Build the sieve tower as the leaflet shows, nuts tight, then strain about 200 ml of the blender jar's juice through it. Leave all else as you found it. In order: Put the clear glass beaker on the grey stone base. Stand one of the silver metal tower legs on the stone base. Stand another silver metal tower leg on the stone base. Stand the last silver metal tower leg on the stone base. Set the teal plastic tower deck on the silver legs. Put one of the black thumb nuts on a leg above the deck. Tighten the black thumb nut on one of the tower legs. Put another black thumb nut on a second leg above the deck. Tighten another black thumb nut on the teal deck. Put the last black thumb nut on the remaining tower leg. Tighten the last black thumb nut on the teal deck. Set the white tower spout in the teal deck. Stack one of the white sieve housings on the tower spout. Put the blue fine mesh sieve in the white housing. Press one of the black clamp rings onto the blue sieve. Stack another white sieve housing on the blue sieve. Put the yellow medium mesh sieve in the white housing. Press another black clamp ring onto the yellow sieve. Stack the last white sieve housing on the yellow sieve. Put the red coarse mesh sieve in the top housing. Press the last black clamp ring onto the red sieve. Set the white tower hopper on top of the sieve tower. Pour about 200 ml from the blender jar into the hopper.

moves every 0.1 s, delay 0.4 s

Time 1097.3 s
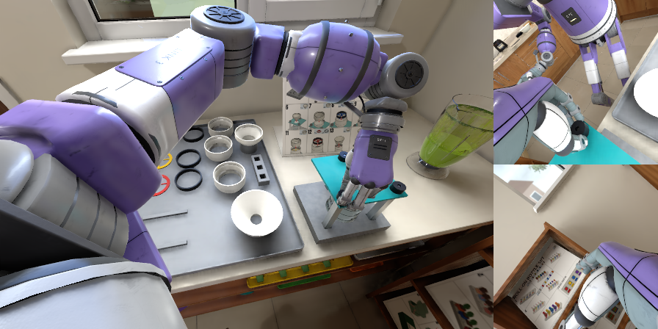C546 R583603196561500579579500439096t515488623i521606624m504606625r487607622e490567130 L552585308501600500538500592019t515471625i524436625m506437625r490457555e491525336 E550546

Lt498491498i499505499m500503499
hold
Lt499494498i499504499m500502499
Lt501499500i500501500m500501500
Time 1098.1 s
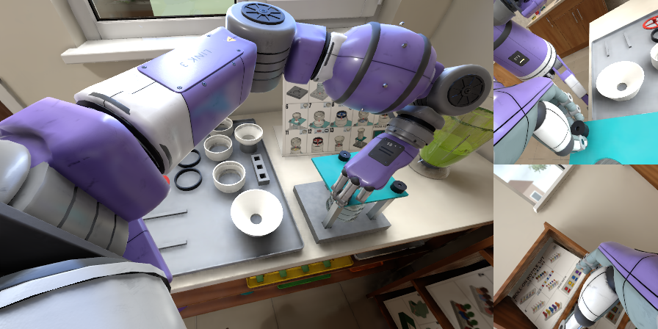C546 R583602196561500579579500439096t515488623i521606624m504606625r487607622e490567129 L552584308501600500581499558020t515471625i524436626m506437625r490457555e504523329 E550546

L500500500499444500500t500503500i500496500m500496500e454499517
L500500500499443500500r500501502
L500499500500445499500t500501500i500499500m500498500r500501505e451493511
L499500500500444499500r500501505
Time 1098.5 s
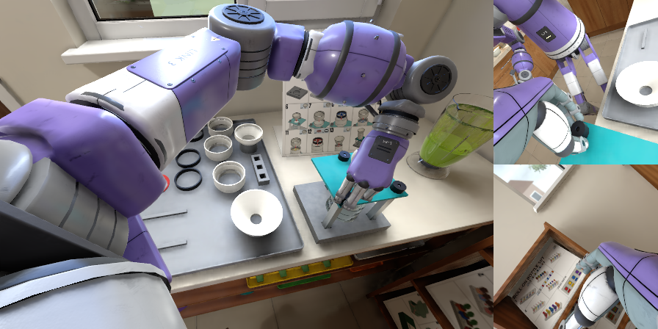C546 R583602196561500579579500439096t515488623i521606624m504606625r487607622e490567129 L552584308500600501547499588024t515473625i524434626m506435626r490457555e498524333 E550546

L499499500499447499500r500501505e458488504
L500499500499452499500r500501505e467481499
L500500500500458499500r500501505
L500500499500462500500e487474495
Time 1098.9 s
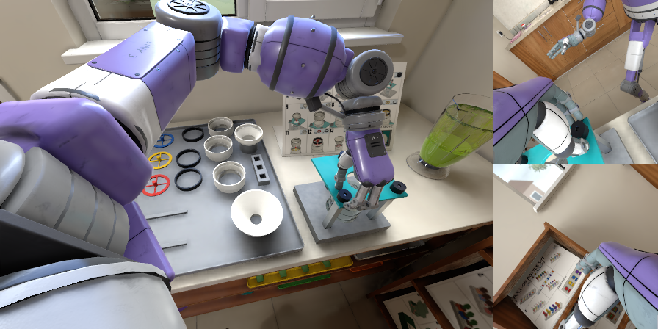C546 R583602196561500579579500439096t515488623i521606624m504606625r487607622e490567129 L552584308500600501466499594030t515476625i524431626m506431625r490458559e478523339 E550546

L500499499500465500500e492480496
L500500499499467500500
L499500500499467500500
L500500500500464500500
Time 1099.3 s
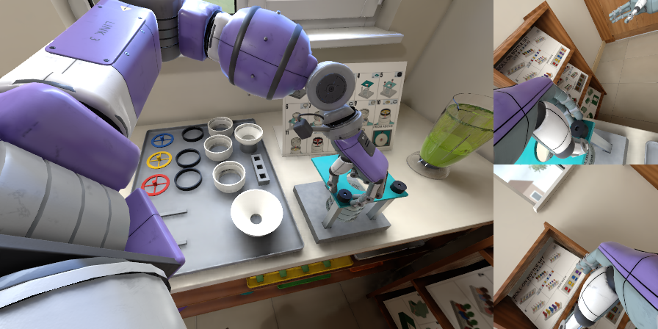C546 R583602196561500579579500439096t515488623i521606624m504606625r487607622e490567129 L551584308500600501414499552030t515476625i524431626m506431625r490460565e464516339 E550546

L501500500501461499500
L501499501501456499500
L501499501500450499500e537499497
L501500500500447500500
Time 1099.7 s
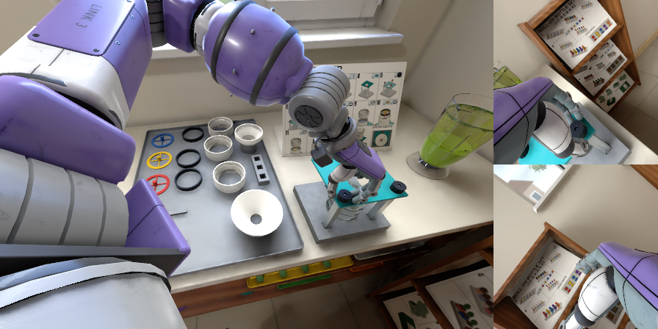C546 R583602196561500579579500439096t515488623i521606624m504606625r487607622e490567129 L551584308499600500400499505030t515476625i524431626m506431625r490460566e462510338 E550546

L501500500500445500500e556495488
L501500500500445500500
L500500500500444501500e552499482
L500500499500452501500
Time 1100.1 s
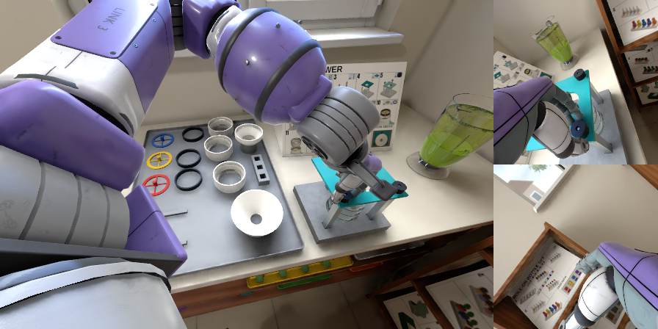C546 R583602196561500579579500439096t515488623i521606624m504606625r487607622e490567129 L551584308500600500426500433030t515476625i524431626m506431625r490460566e477510337 E550546

L500500499501473501500
hold
hold
hold
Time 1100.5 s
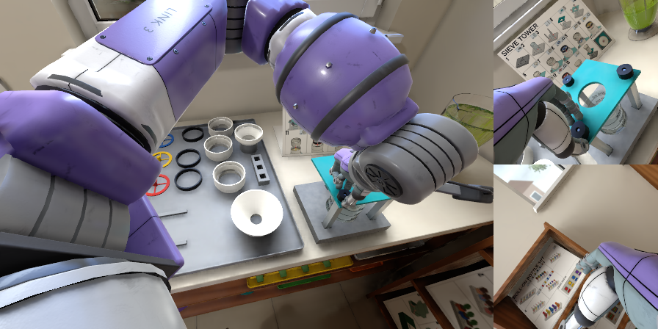C546 R583602196561500579579500439096t515488623i521606624m504606625r487607622e490567130 L551584308501600500493500400030t515476625i524431626m506431625r490460566e497510331 E550546

Lt500494500i500506500m500505500
L500500500500501500500t500493500i500507500
L500500500500502500500t500493500i500507500m500505500
Lt500499500i500503500m500505500
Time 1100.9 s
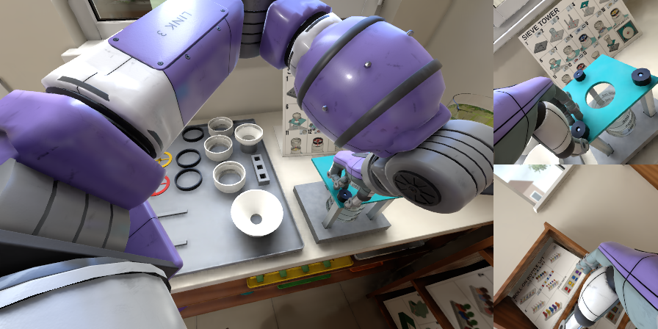C546 R583602196561500579579500439096t515488623i521606624m504606625r487607622e490567129 L551584308500600500500500400030t515476625i524431626m506431625r490460566e499511330 E550546

L500500500500502500500t500496499i499504499m500501500
L500500500500505500500t500491497i499506498m500502498r500500499
L500500500500523500500t501486496i499507498m500503498r500500497
L500500500500543500500t501485496i499507498m500505498e464495514
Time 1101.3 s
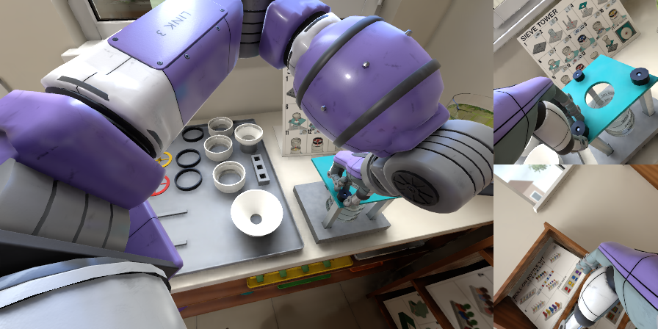C546 R583602196561500579579500439096t515488623i521606624m504606625r487607622e490567129 L551584308500600500499500400021t515472625i524436626m506436626r490460566e499511330 E550546

L499500501500554500500r500500497
L499500500500554500500r500500497e445502516
L500500500499555500500i499508497
L500500500499554500500r500500497e448506508
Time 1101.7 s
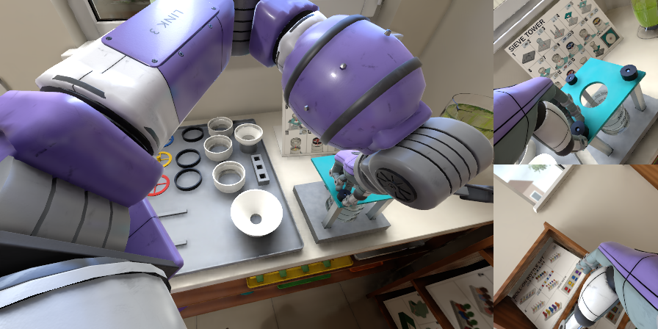C546 R583602196561500579579500439096t515488623i521606624m504606625r487607622e490567130 L551584308500600500475500403019t515471625i524437626m506436625r490460564e496510331 E550546

L499500500500549500500
L499500500500544500500i498508498r500499497e475491499
L500500500499540500500
L501500500499535499500e494497499
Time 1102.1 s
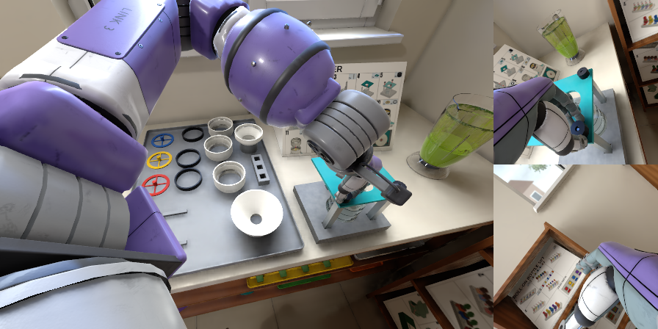C546 R583602196561500579579500439096t515488623i521606624m504606625r487607622e490567129 L551584308499600500413499450019t515470625i524437626m506437625r490460561e474511338 E550546

L501500501499531499500t502487496r500499499e496513503
L500500501500531500500e499522505
L500500501500534500500
L500500500500538500500r499499499
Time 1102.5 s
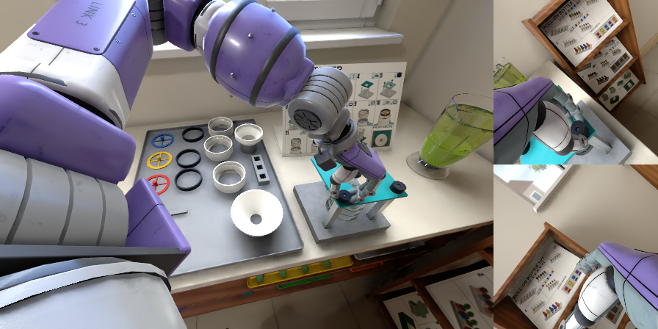C546 R583602196561500579579500439096t515488623i521606624m504606625r487607622e490567130 L551584308499600501401499512019t515470625i524437626m506437625r490459557e463509338 E550546

L500500499500542500500
L500500499500548500500e530515501
L500500499500551500500
L500500499500555500500e545509494
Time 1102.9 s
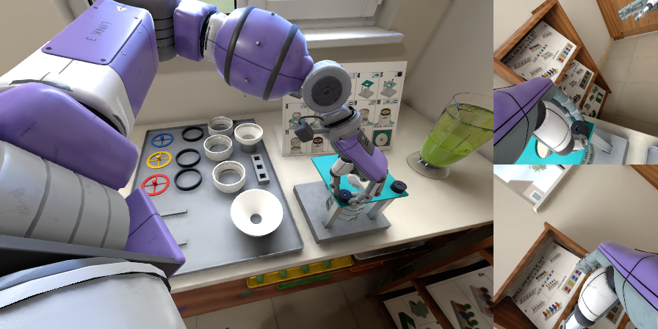C546 R583602196561500579579500439096t515488623i521606624m504606625r487607622e490567129 L551584308500600500417500556019t516470625i524436626m506437625r490458557e463516339 E550546

L500500500500555500500
L500500500500555500500e549501486
L500500500501556500500
L500500500501555500500e541498482
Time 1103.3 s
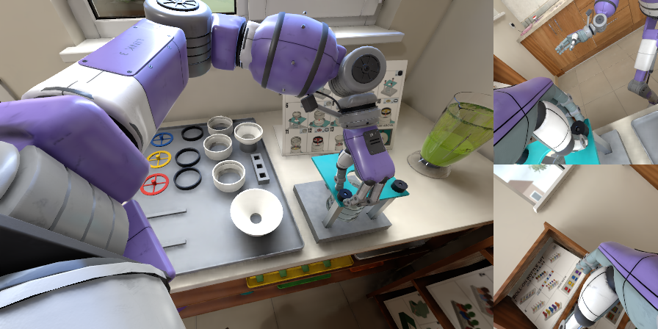C546 R582601196561500579579500439096t515488623i521606624m504606625r487607622e490566129 L551583308500600500475500597019t516470625i524437626m506437625r489457556e475522339 E550546

L500500500501551500500t500487497
L500500500502532500500
L500500500502513500500
hold
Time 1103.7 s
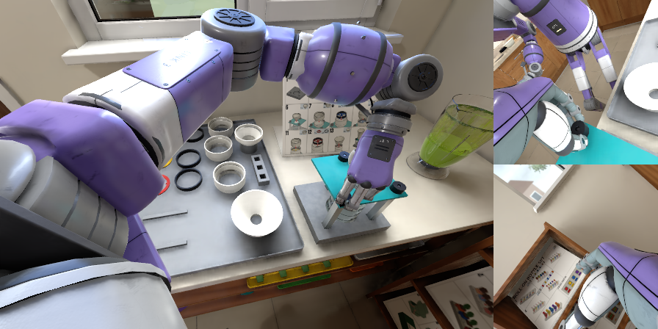C546 R583602196561500579579500439096t515488623i521606624m504606625r487607622e490567130 L551584308501600499554500584019t516470625i524436626m506437625r489457556e494525334 E550546

hold
Lt500490497i499506498m500504498
L499500501500495500500t500497499i500502499m500501499
L499500501500476500500t500501500i500499500m500499500e488497507
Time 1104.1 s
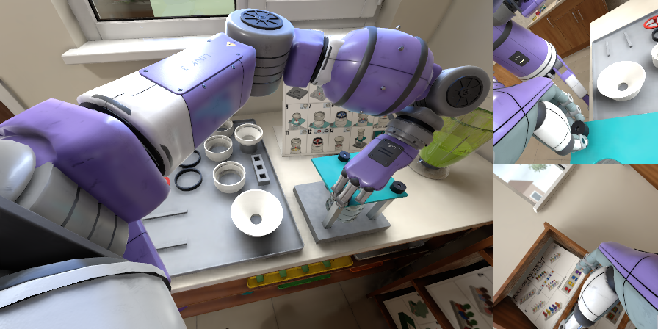C546 R583602196561500579579500439096t515488623i521606624m504606625r487607622e490567130 L552584308501600500581500558019t516470625i524437626m506437625r489457556e504525330 E550546

L500500501500457500500t500501500i500498500m500499500
L500500501500447500500t501501500i500498500m500498500
L499500500500445500500t501502500i500497500m500498500e457499517
L499500500500444500500t501505500i500495500m500495500r500501502
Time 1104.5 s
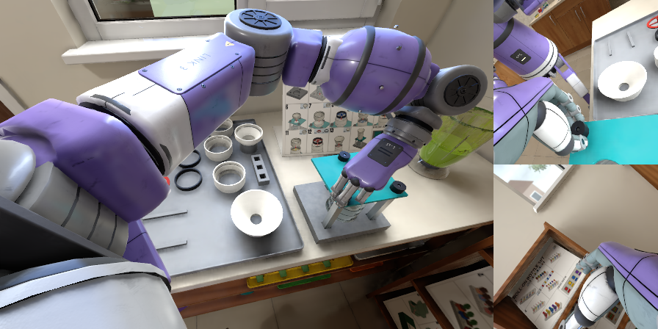C546 R583602196561500579579500439096t515488623i521606624m504606625r487607622e490567130 L551584308500600500577500563020t515471625i524436626m506436625r489457556e503525330 E550546

L500499500499443499500t500503500i500496500r500501505e450494512
L500500501499445499500i500498500m500498500r501503506
L500500500499446499500r501502506
Re500501500 L500500500500450499500t500499500i499501500m500501500r500501505e464483500
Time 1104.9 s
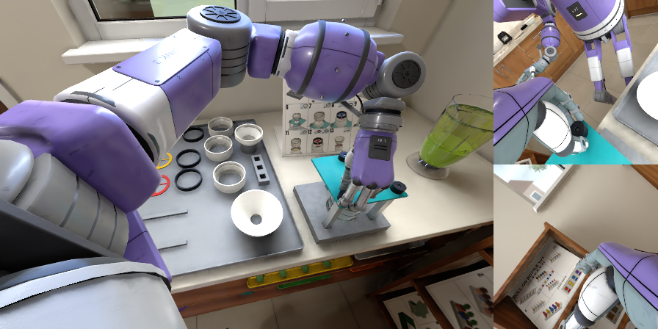C546 R583602196561500579579500439096t515488623i521606624m504606625r487607622e490567129 L551584308500600501511499599025t516474625i524433626m506434625r489457556e489525336 E550546

L500499500500456499500e475474497
L499499499500461500500r500500502
L499499499499464500500e491483496
L500500499499467500500e495492498
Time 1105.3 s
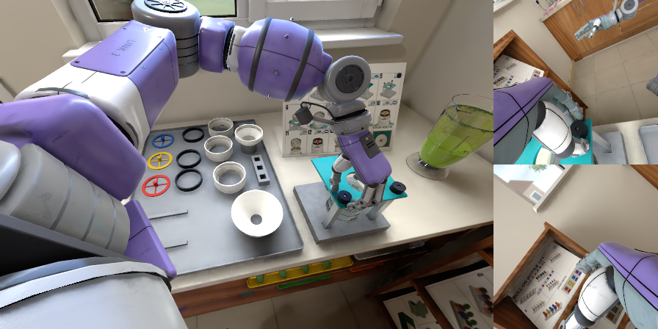C546 R583603196561500579579500439096t515488623i521606624m504606625r487607622e491567129 L552585308500600501436499577031t516476625i524430626m506431625r490460563e470523340 E550546

L500501500500467500500
L500500500500465500500
L501499500500461499500
L501500501500457499500
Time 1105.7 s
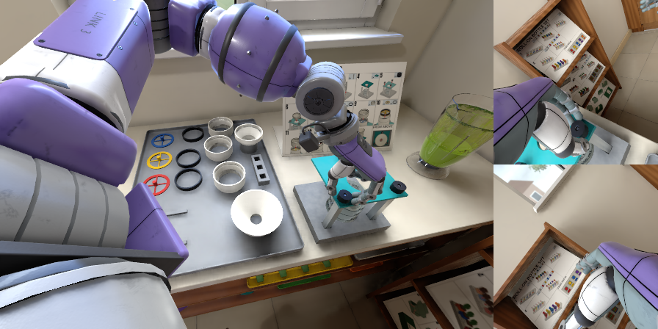C546 R583602196561500579579500439096t515488623i521606624m504606625r487607622e490567129 L551584308499600500405499531029t516475625i523431626m506431625r490460566e462512339 E550546

L501500501500453499500e534500498
L501500500500447500500
L501500500500445500500e556494489
L500500500500444500500
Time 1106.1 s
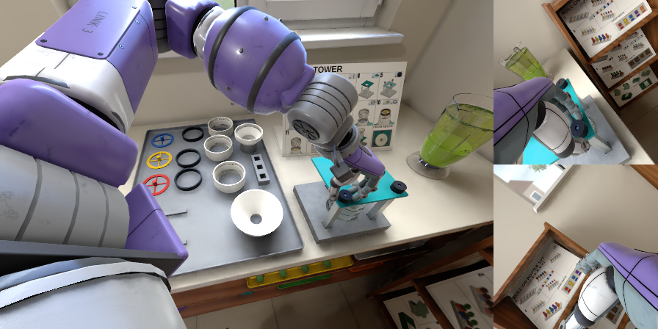C546 R583602196561500579579500439096t515488623i521606624m504606625r487607622e490567129 L551584308500600500402500478029t516475625i523431626m506431625r490460566e464512338 E550546

L500500500501445501500e554499482
L500500500501450501500
L500500499501469501500
L500500499500489501500
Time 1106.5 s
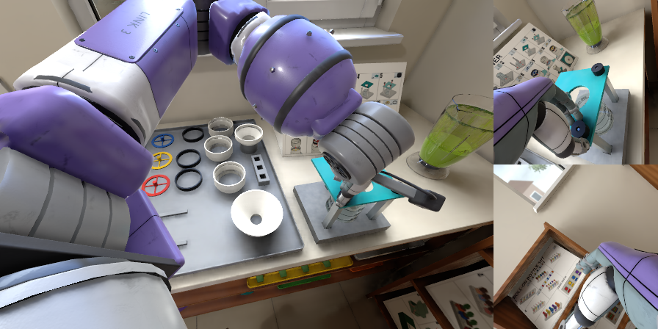C546 R583602196561500579579500439096t515488623i521606624m504606625r487607622e490567130 L551584308501600499446500416029t516475625i523431626m506431625r490460566e481512337 E550546

hold
hold
Lt499495500i500505500m500503500
Lt499493500i500506500m500505500
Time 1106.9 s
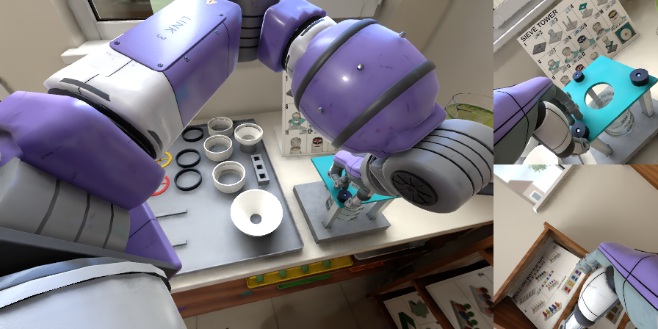C546 R583602196561500579579500439096t515488623i521606624m504606625r487607622e490567129 L551584308501600501500501400029t516475625i523431626m506431625r490460566e498512331 E550546

Li500507500m500505500
L500500500500501500500t500500499i500502499m500505500
Lm500502500
L500500500500504500500t501491498i500505499m500501499
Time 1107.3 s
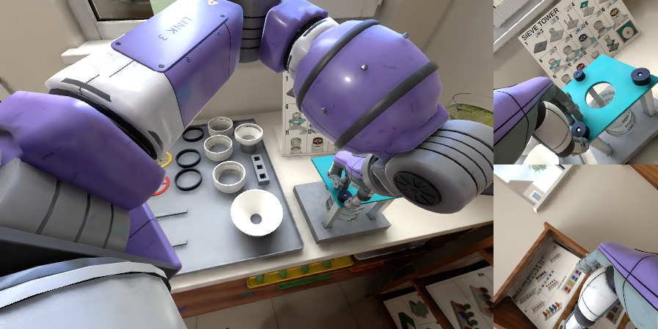C546 R583602196561500579579500439096t515488623i521606624m504606625r487607622e490567129 L551584308500600500500500400025t515473625i523434626m506433625r490460566e499512330 E550546

L500500500500521500500t501486497i500506499m500502499r500499498
L500500500500539500500t501485497i499507499m500503499r500500497e468495513
L499500501500547500500i499508498m500505498r500500497
L499500500499549500500t501487497r500500497e450498515
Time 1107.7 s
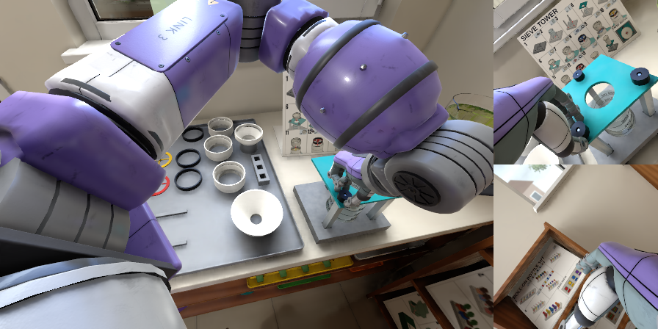C546 R583602196561500579579500439096t515488623i521606624m504606625r487607622e490567129 L551584308500600500499500400022t515473625i524436625m506437626r490460566e499512330 E550546

L500501500499549500500r500500497
L500500500500549500500r500500497
L500500500500549500500r500499497e457505505
L500501500499548500500e467500501
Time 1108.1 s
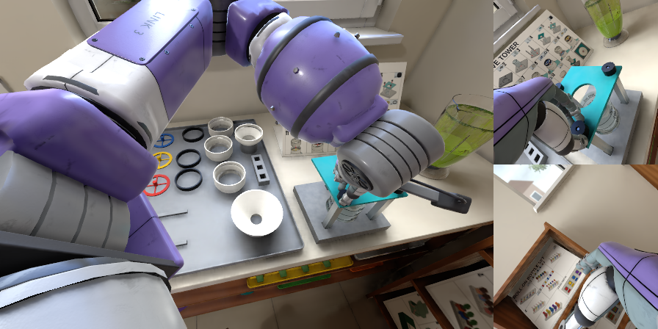C546 R583602196561500579579500439096t515488623i521606624m504606625r487607622e490567129 L551584308500600500446500416019t516470625i524436626m506436625r490460563e488512335 E550546

L500501500499543500500t500487496i498508497r500499497
L500500500499538499500
L500500500500534499500
L500500500500534499500r500499499e499510502
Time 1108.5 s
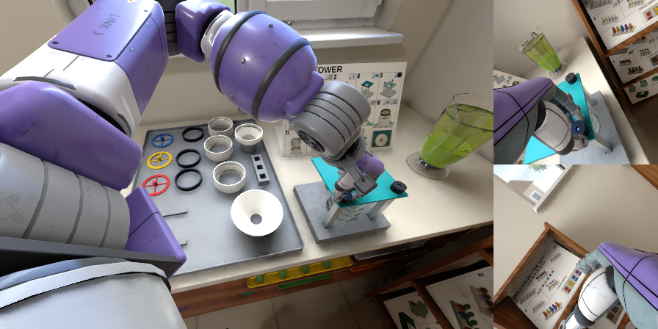C546 R583602196561500579579500439096t515488623i521606624m504606625r487607622e490567129 L551584308499600501404499473019t516470625i525436626m506436625r490459559e468513339 E550546

L501500500500534500500e502524505
L500500499500530500500e504530506
L500500499500518500500
hold
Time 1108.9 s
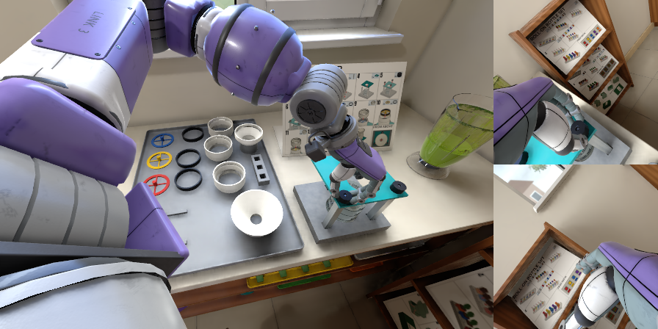C546 R583602196561500579579500439096t515488623i521606624m504606625r487607622e490567129 L551584308500600501404500527019t516470625i524436626m506436625r490458556e462512338 E550546

L500500499500502500500
hold
Lt498486496i499508498
L499500499500503500500t498484495i499509498m500505498
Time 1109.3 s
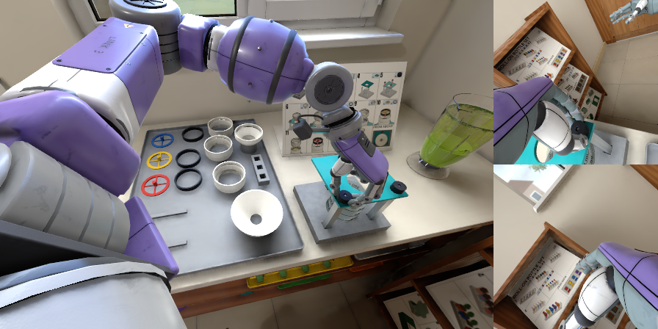C546 R583602196561500579579500439096t515488623i521606624m504606625r487607622e490567129 L552584308500600500419500558019t516470625i524436625m506437625r490457556e463521340 E550546

L499500499500514500500t499480494i498511497m500507497
L500500500500526500500
L500500500500531500500m500508497
L500500499500529500500i499512496
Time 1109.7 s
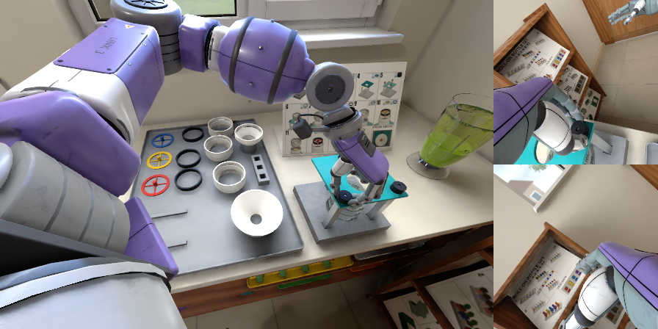C546 R583602196561500579579500439096t515488623i521606624m504606625r487607622e490567129 L551584308500600500419500559019t516470625i524436626m506437625r490457556e463522340 E550546

L499499499500518500500
L499499499t498480493
hold
hold
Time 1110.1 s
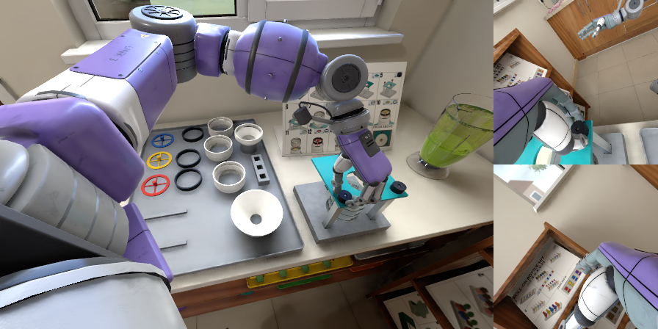C546 R583602196561500579579500439096t515488623i521606624m504606625r487607622e490567129 L551584308500600500445500584018t516470625i523436626m506437625r490457556e468525340 E550546

L499500499500513500500e510500499
L499500499500526500500
L499500499500531500500
L499499499501530500500t496480493m500506497e527500495
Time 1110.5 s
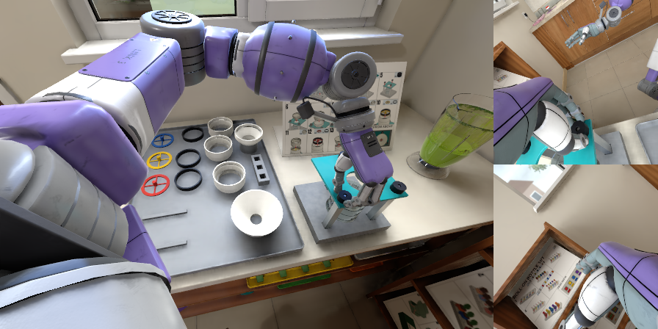C546 R583602196561500579579500439096t515488623i521606624m504606625r487607622e490567129 L551584308500600500454500589018t517470625i525437626m506438625r490457556e471526340 E550546

L499499499501519501500
hold
L498500500500502500500t492480493i498511497m500505498
hold
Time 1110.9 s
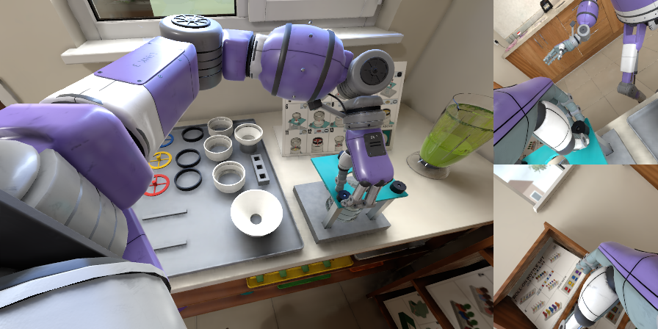C546 R583602196561500579579500439096t515488623i521606624m504606625r487607622e490567129 L551584308501600499488501599017t519470625i525437626m506438625r490457556e478528339 E550546

hold
Lt494485495i498509497m501504498
Lt498495499i500503499m500501499
L499500500501500501500t500501500i500499500m500499500
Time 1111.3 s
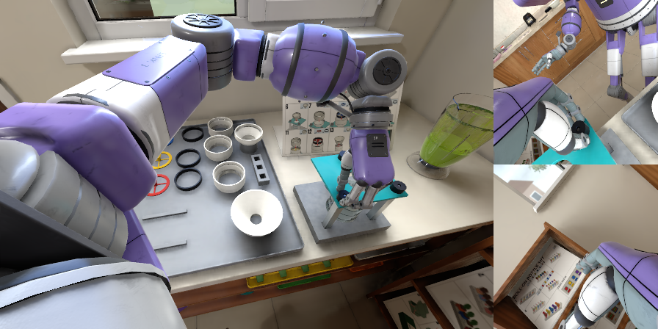C546 R583602196561500579579500439096t515488623i521606624m504606625r487607622e490567129 L551584308501600500499501600018t519470625i524437626m506438624r490457556e483527338 E550546

L499500500501496501500t500501500
L499500500501479500500t500501500i500498500m500498500
L499499500500462500500t500501500i500497500m500497500e464494506
L499499501500453500500t499505499i500494500m500494500r500501502
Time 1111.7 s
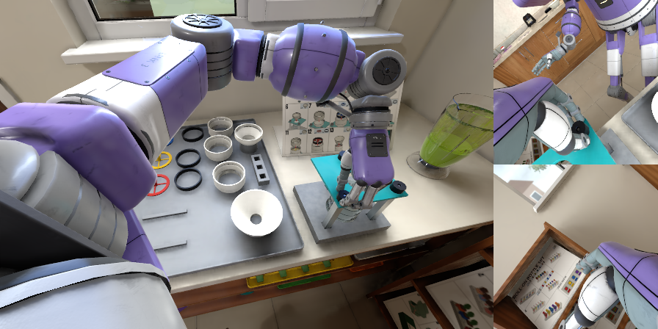C546 R583602196561500579579500439096t515488623i521606624m504606625r487607622e490567129 L551584308501600499499501600019t519471625i524436626m505438624r490457556e483527338 E550546

L500499501500452499500t498507499i500493499m501490500r500501505
L500499500500454499500t497505500m501493501r500501505e467486501
L500498500500458499500t497502500m501497501r500501506
L500498499499470499500r500501505
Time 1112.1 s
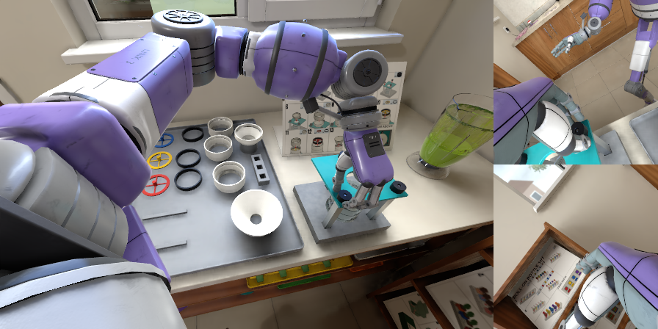C546 R583602196561500579579500439096t515488623i521606624m504606625r487607622e490567129 L551584308500600500463500593024t519473625i524434626m505435625r490457556e476526340 E550546

L501498499499486499500m500501500r500501504
hold
Lr500500501
Lr500500501
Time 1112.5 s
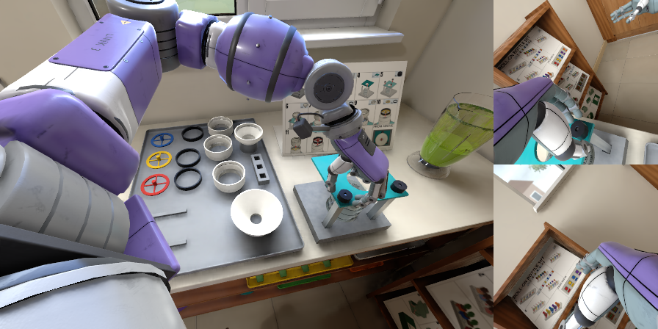C546 R583601196561500579579500439096t515488623i521606624m504606625r487607622e490566129 L551583308500600501414500552037t516479625i524428625m506427626r490459563e462520340 E550546

hold
L499498500
L499488500
L498479504500499500500
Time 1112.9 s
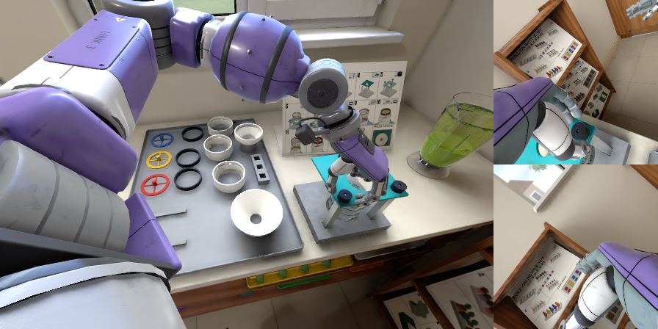C546 R582601196561500579579500439096t515488623i521606624m504606625r487607622e490566129 L551583308501600500411501546036t515479624i524427625m506428625r490460565e461519340 E550546

L490479518500495500500
L480486533500492501500e469501497
L474494543500490500500e464505495
L472500547500489500500e463506493
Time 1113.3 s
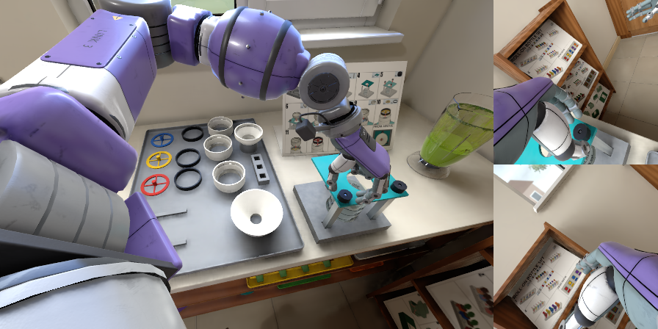C546 R582601196561500579579500439096t515488623i521606624m504606625r487607622e490566129 L551579308501600500411501546036t515479624i524427625m506428625r490460566e460519340 E550546

L470503547500488501500
L471502547500488501500
L472502547500489500500
L471503548501489500500
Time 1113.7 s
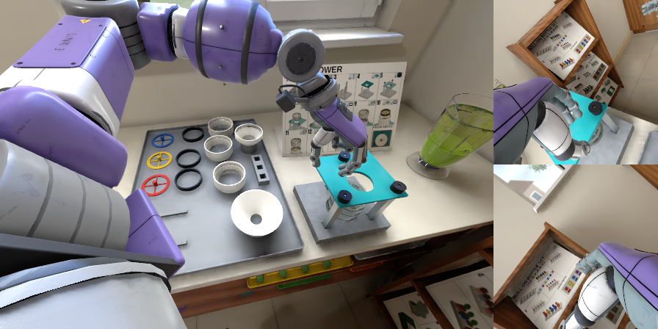C546 R583602196561500579579500439096t515488623i521606624m504606625r487607622e490567129 L542575322501600500406501534036t515479624i524427625m506428625r490460566e449519338 E550546

L471503548501488501500
L471503548500488501500e485503493
L471503548500488500500
L471503548501488500500
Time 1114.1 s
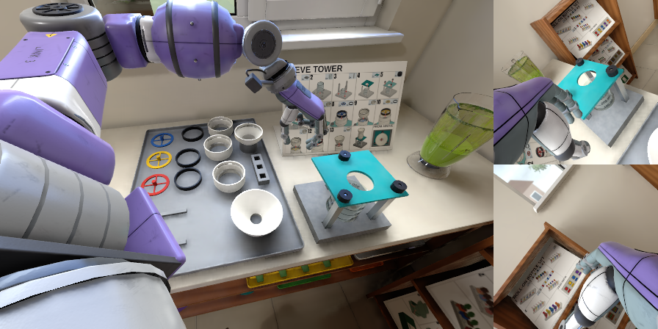C546 R582601196561500579579500439096t515488623i521606624m504606625r487607622e490566129 L530576343500600500402500518036t515479624i524427625m506428625r490460566e435523335 E550546

L471504546501489501500
L472503546500489501500
L472506546500489500500
L475512543501489500500
